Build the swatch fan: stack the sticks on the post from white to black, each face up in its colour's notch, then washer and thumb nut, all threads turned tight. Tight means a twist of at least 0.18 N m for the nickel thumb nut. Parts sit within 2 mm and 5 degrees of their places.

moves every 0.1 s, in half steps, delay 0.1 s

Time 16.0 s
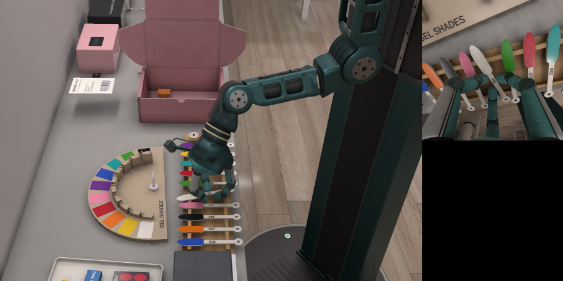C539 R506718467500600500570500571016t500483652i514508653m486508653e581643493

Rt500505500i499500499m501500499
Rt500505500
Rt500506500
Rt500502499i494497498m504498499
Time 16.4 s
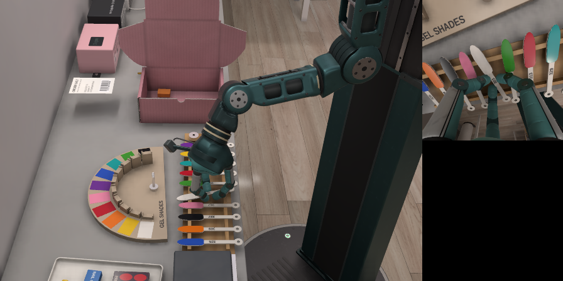C539 R506718467500600500570500571012t500487653i514508653m487507652e581643493

Rt500502498i492496497m506497498
Rt500502498i491495497m506496498
R500496500t500503498i493496497m504498498
R500490500502500501500
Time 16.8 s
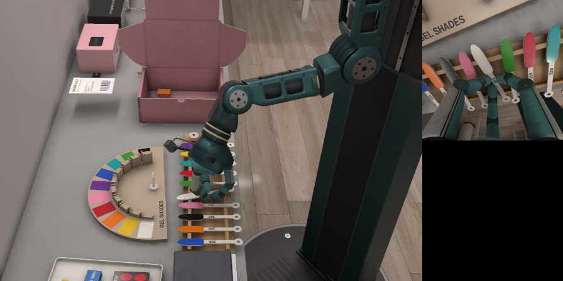C539 R506718467500600500570500571009t500489652i514508653m490506652e581643493

R494472498498494509500
R486450495494482519500
R470438495496464526500
R453438490498444533500
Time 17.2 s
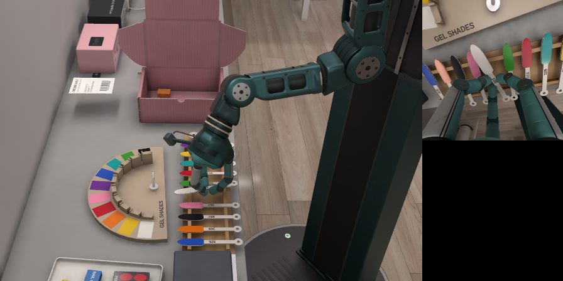C539 R504712466493600498565506575009t500489652i514508654m490506652e583643493

R437454487502430531500
R430476486510426522500m503499499
R427492484516424509500
R427498484521424494500i493495496m503500499
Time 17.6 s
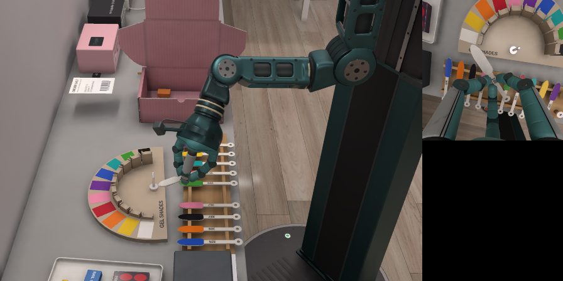C539 R491702464475596492520514597009t500489652i514508654m490506652e575644491

R431502485521430482500m504500499
R440506487521438473500m504500499
R455506490517454472500i493495497m504500499
R476506495508474478500m504500498
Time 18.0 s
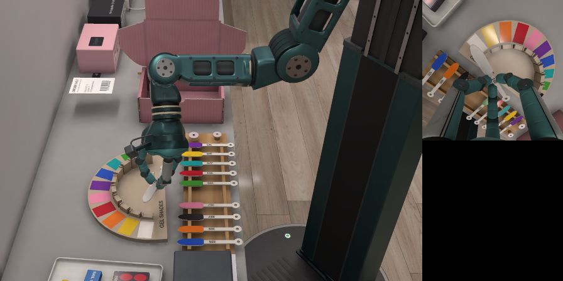C539 R477703460489599496468500595009t500489652i514508653m490506652e543638487

R491508498503488487500i493495496m504500498
R500508500i493495496m504500498
R502508501i493495496m504500499
R500508500i493495496m504500499
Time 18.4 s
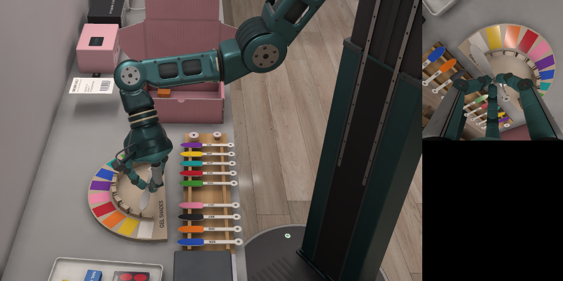C539 R474704460500600500456500590009t500489652i514508653m490506652e530632485

Ri493494496m504500499
Ri493494497m504500499
R500500500i493494497m504500499
Ri493494496m504500498
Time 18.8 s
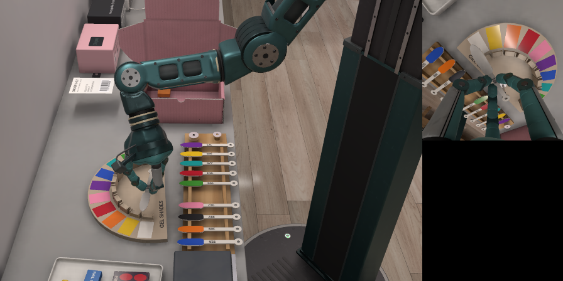C539 R474705460500600500456500590009t500489652i514508653m490506652e529632485

Ri493494496m504500498
R502500501i493494496m504500498
R503502503500496500500i493494496m504500498
R503504503t500502499i493494496m504500499
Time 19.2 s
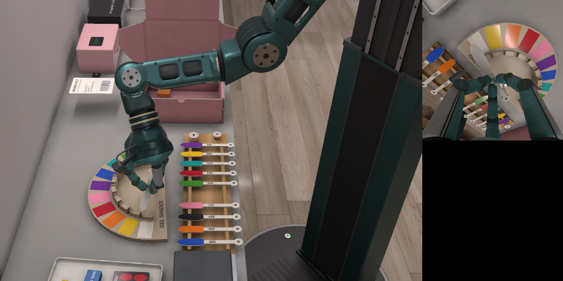C539 R474705460500600500456500590009t500489652i514508653m490506652e530632485

R502504501i493494496m504501499
R500504500i493494496m504501499
R500508500i493494496m504500498
R500514500i493494496m504500498
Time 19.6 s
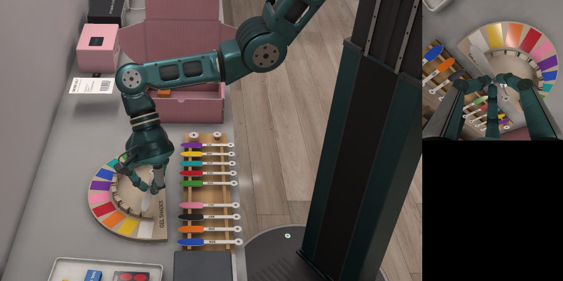C539 R474706460500600500455500589009t500489652i514508653m490506652e529632485

R500520500i493494496m504500498
R500526500i493494496m504501499
R500530500i493494496m504500499
R500528500i493494496m504500499
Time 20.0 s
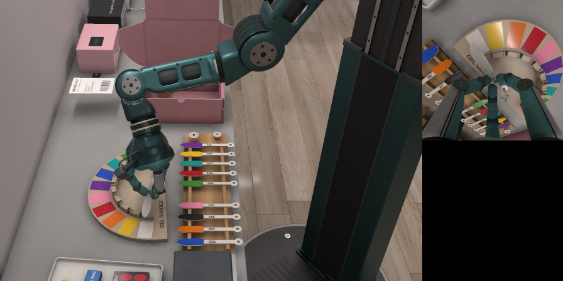C539 R474710460500600500455500589009t500489652i514508653m490506652e528631485

R500524500i493494496m504500499
R502516501i493494496m504500498
Ri493494496m504500498
R500500500i493494496m504500499
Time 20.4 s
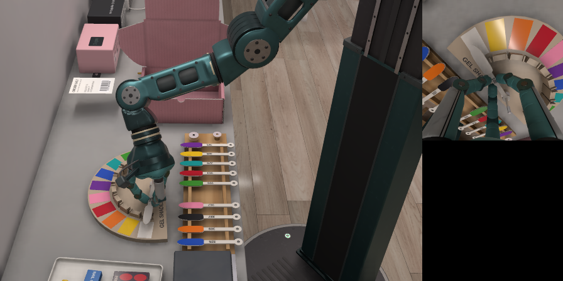C539 R474716460500600500455500589009t500489652i514508653m490506652e525629484

Ri493494496m503501499
Ri493494496m504501499
R500500500t500501499i496497498m502500499
R500502500t500499500i499500500m500500499
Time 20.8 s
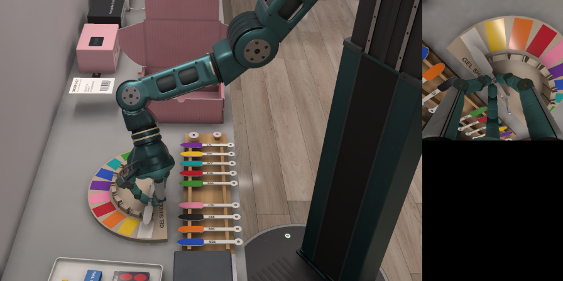C539 R474716460500600500455500589009t500489652i514508653m490506652e525629484

R500504500i501500500m499500500
Rt500498500i501501500m498501500
Rt500498500i502501499m498501500
Rt500497500i502501499m497502500
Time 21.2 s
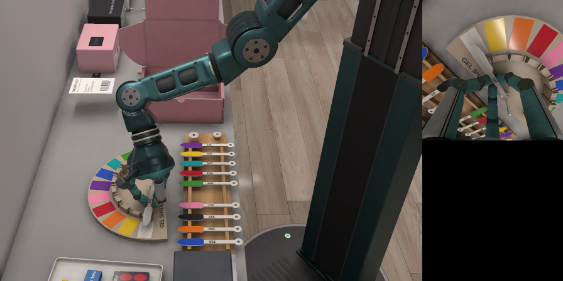C539 R474716460500600500455500589012t500487652i516509654m489506652e525629484

R500494500t500494500i503502499m495503500
R500486500i501501499
R500470500
R500446500500500503500
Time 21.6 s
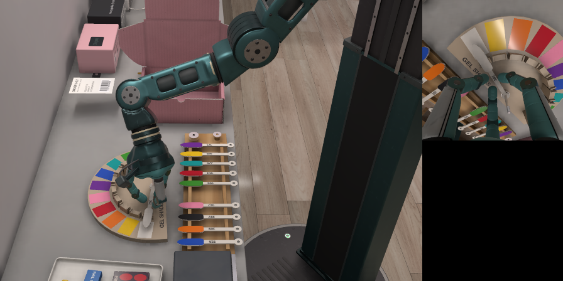C539 R474715460500600500455500589021t500482652i518510653m484509652e526629484

R512440508498504509500
R525450520494512519500
R539462534492522525500
R563478555486536531500
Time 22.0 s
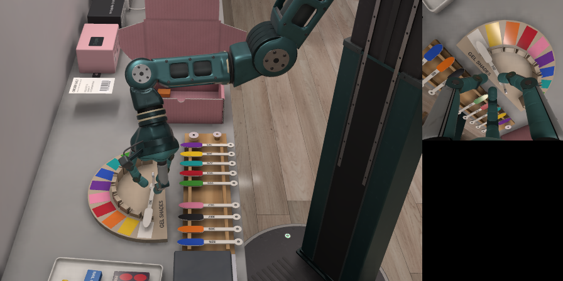C539 R476703462492600498458499591022t500481652i517510652m483510652e538637487

R587492576484550534500
R601498588486558525500
R603500592488562514500
R600512592492564493500
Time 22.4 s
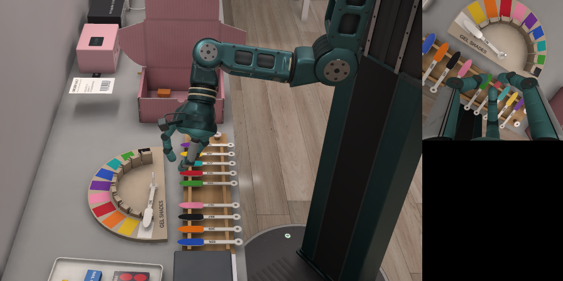C539 R493700477470595494491503600022t500481652i518510652m483510652e574644491

R597528590495562475500
R583548581498556463500
R567560566496546459500
R543550542496530468500
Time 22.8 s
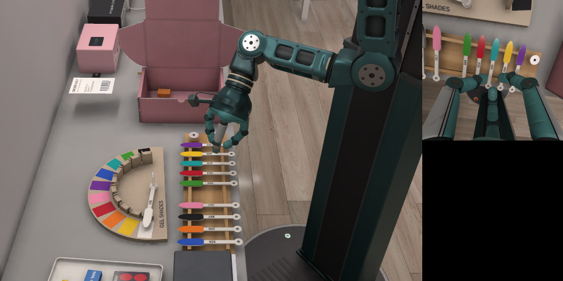C539 R514705496483598501536506593022t500481652i518510652m483510652e588642483

R518530521499514480500
R506514508501504490500
hold
hold
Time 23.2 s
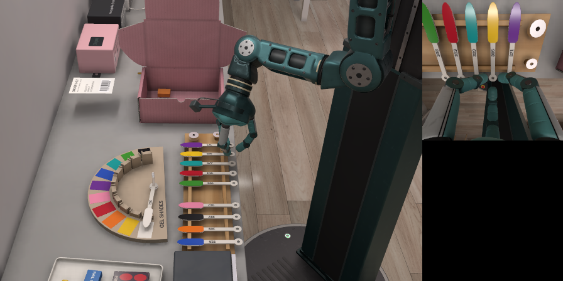C539 R520713502499600500549501587022t500481652i518510652m483510652e584642484

hold
R500508500
R502516501
R502518501
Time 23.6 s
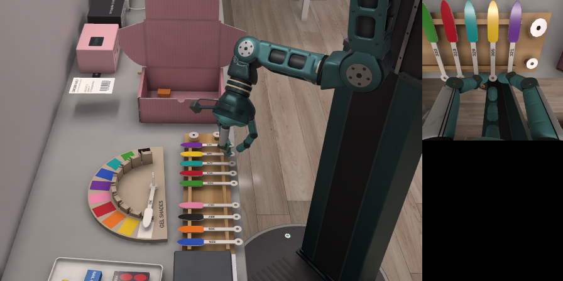C539 R520714502500600500549500587022t500481652i518510652m483510652e584643484

R500518500
R500514500
R500510500
hold
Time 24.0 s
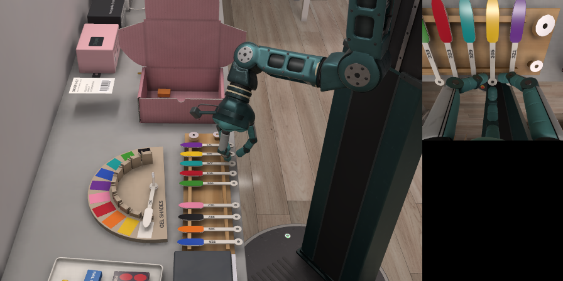C539 R520717502500600500549500587022t500481652i518510652m483510652e583643484

hold
hold
Rt500504500i496498500m503498500
hold
Rt500504500i496498500
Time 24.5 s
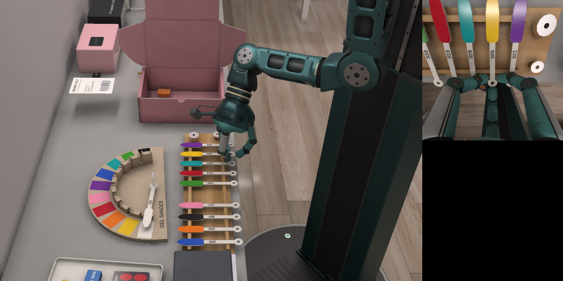C539 R520718502500600500549500587019t500483652i516509652m484509652e583643484

Rt500504500i496498500m503498500
Rt500504500i496498500m503498500
Rt500501499i498499498m501499499
Rt500502498i495497497m504498498
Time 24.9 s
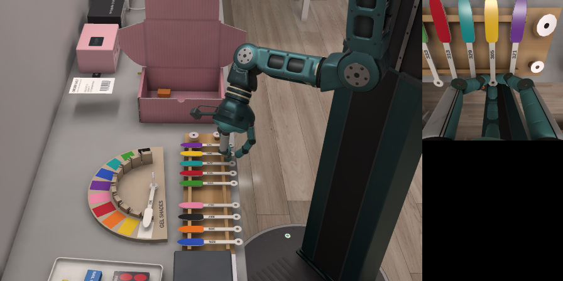C539 R520718502500600500549500587014t500486653i514508653m486508653e583643484

hold
R500496500i496498498
R500490500
R492472493502494510500
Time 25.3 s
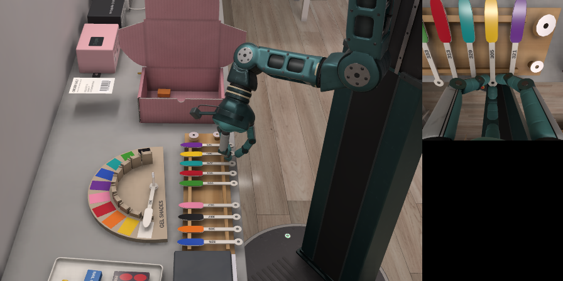C539 R520717502500600500549500587014t500485652i513508652m487508652e583643484

R478448483504482522500
R455436469506464532500
R432436454510446538500
R414450443511436533500
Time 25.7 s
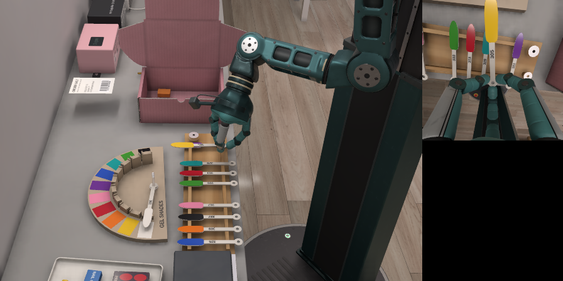C539 R513706497481598502531504595014t500485652i513508652m487508652e587642483

R401472440512430523500
R397492439513428506500
R397498439515430486500
R405502444514436475500
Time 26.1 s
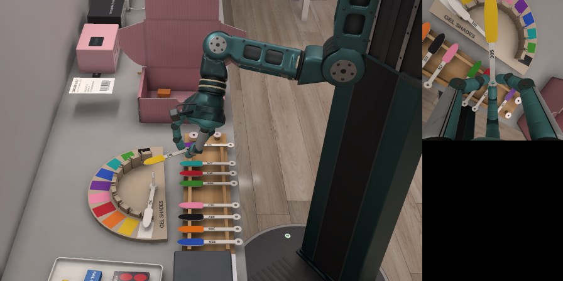C539 R491701484470595498478495597014t500485652i513508652m487508652e574644491

R422506453511448470500
R438508462509458468500
R459508474508470473500
R478510486504484480500
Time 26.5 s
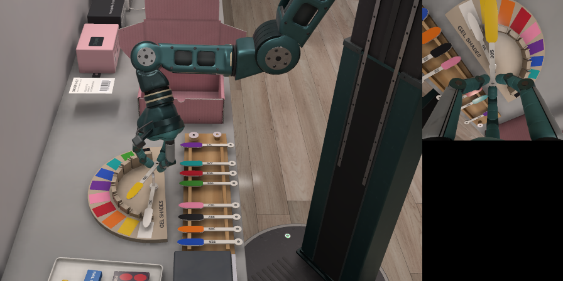C539 R475702474492600499443496582014t500485652i513508652m487508652e538637491

R494512495501494487500
R500510500
R502508501
R500506500
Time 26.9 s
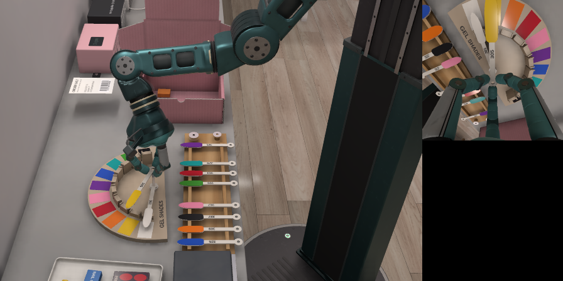C539 R474705473500600500438500579014t500485652i513508652m487508652e527630489

hold
hold
hold
hold
R500502500500502500500
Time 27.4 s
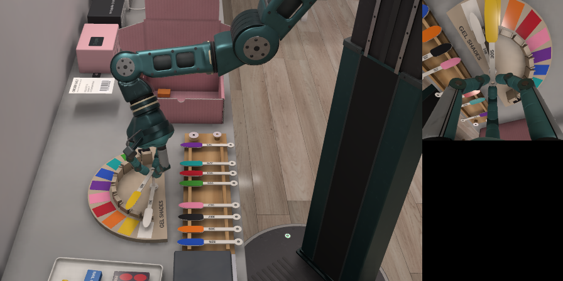C539 R474705473500600500439500579014t500485652i513508652m487508652e526630489

R500506500500504500500
R500506500
R500506500500502500500
R500508500
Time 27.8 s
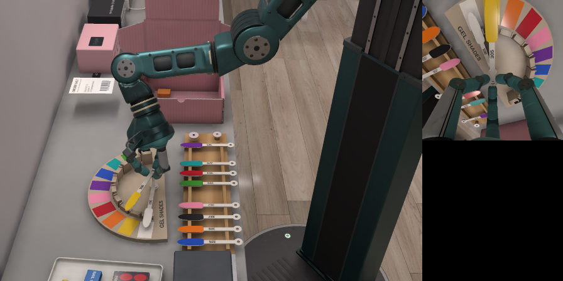C539 R474706473500600500440500580014t500485652i513508652m487508652e526630489

R500510500i497497499m503497498
R502516501
R502522501
R500524500
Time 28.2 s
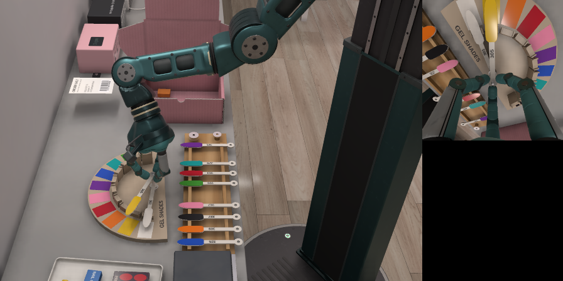C539 R474709473500600500441500580014t500485652i514508653m487508652e526630489

R498524499i497497498m502498499
R498522499
R500518500
R500510500
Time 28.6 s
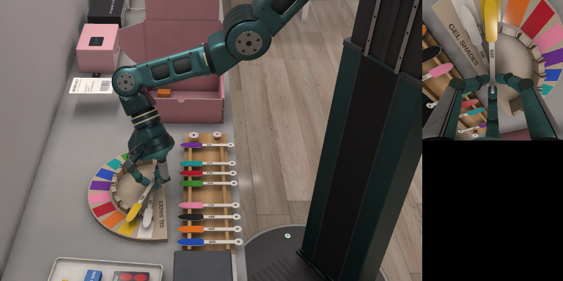C539 R474715473500600500440500580014t500485652i514508652m487508652e522628489

hold
hold
Ri498498499m502498499
R500502500t500501500i499499500m501499500
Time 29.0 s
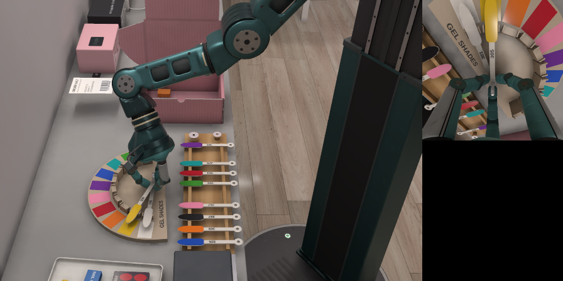C539 R474715473500600500441500580014t500485652i514508652m487508652e521627489

R500504500t500499500i501500500m499500500
Rt500498500i501501500m499501500
Rt500498500i502501500m498501500
R500496500t500498500m498501500
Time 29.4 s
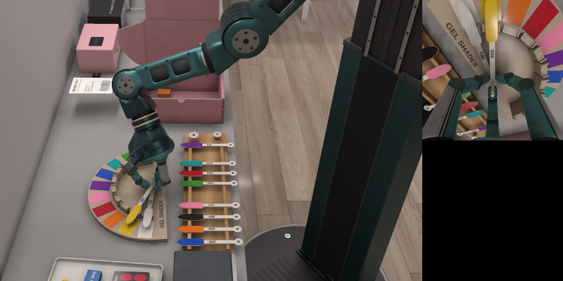C539 R474716473500600500440500580017t500483652i515509653m486508652e521627489

R500490500t500498500i502501500
R501482498
R501460498500500503500t500499500m499501500
R504438498499502507500t500499500
